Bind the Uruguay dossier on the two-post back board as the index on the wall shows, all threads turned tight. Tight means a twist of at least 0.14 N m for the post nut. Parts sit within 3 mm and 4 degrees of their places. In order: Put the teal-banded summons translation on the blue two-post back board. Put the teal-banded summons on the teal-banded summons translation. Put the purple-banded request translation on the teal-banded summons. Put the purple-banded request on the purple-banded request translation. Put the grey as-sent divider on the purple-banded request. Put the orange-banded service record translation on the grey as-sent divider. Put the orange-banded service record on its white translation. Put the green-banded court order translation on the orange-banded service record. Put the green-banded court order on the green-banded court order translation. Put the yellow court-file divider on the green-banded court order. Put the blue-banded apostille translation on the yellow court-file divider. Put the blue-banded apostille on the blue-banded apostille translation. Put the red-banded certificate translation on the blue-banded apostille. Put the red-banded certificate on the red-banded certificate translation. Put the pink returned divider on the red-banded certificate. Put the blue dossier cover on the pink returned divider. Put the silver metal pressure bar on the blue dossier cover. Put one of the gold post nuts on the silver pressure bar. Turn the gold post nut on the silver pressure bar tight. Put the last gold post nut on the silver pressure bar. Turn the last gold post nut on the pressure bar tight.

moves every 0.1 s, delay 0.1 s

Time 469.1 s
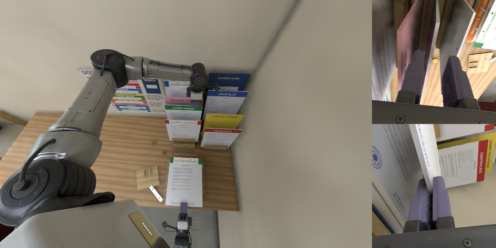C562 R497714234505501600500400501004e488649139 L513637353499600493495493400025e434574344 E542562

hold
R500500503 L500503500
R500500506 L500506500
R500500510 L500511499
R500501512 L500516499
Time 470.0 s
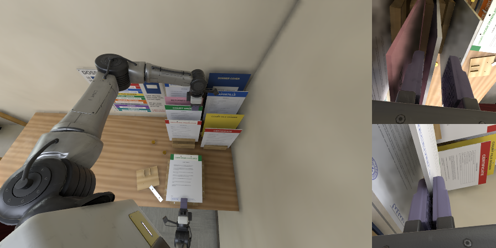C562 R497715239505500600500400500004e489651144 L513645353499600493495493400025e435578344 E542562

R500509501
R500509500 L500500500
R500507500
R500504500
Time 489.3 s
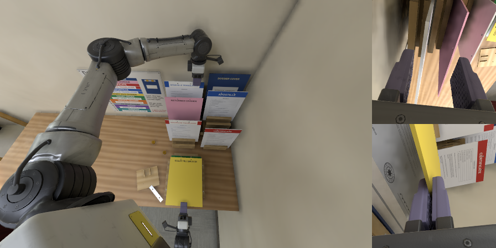C562 R497715234505500600500400500002e488649140 L514616374500600496495496400046e439566344 E542562

R500502512 L500515499
R500503511 L500516499
R500504508500500500500 L500515499501500500460e500503500
R500506505 L500510500501500500460
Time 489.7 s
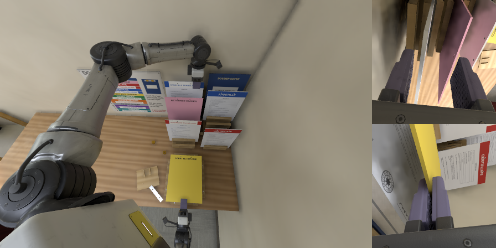C562 R497716238505500600500400500002e489651144 L514621373500600496495496400046e439569344 E542562

R500508501 L500505500500500500460
R501509500 L500502500500500500460
R501509500 L500500500500500500466
R500507500
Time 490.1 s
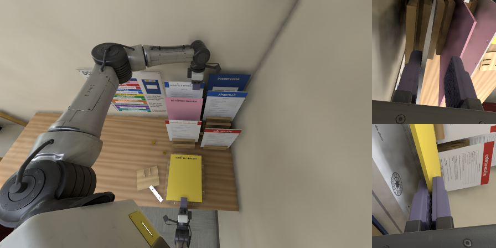C562 R497720240505500600500400500002e490652147 L514625373500600497495497400025e439569344 E542562

R500505501
hold
hold
hold
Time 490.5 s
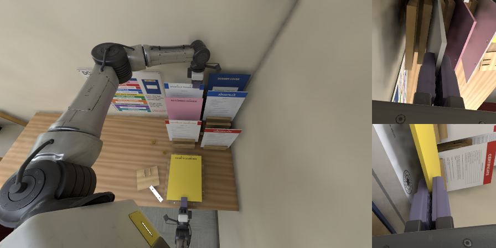C562 R497722240505501600500400501002e491653150 L514625373500600497495497400004e439569344 E542562

hold
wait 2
R500499500500500500500 L500493500
R500499500498500500500 L500484500
R500499500496500500500 L500469500501500500500
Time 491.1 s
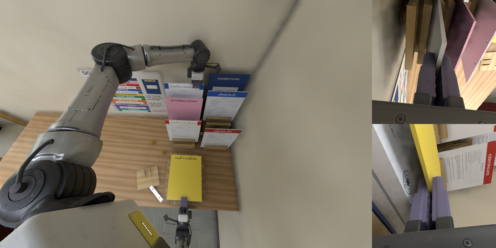C562 R497722240505501600500400501002e491653149 L514624373500600497495497400004e439569344 E542562

R500497501496500500518 L500458500
R500497501497500500500 L500451501501500500500e500476499
R500499501498500500500 L500448501501500500500
L501447500502500500500
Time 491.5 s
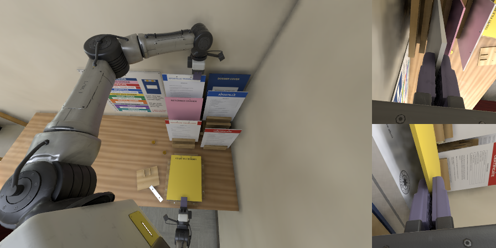C562 R497721240505507600500400507002e489652146 L514608373500600498495498400004e438562344 E542562

R500500500500500500500 L501448499502500500500
R500500497499500500500 L500449497503500500500
R500501494 L499450493504500500500e501476496
R500502489499500500500 L500451487506500500500e497473494
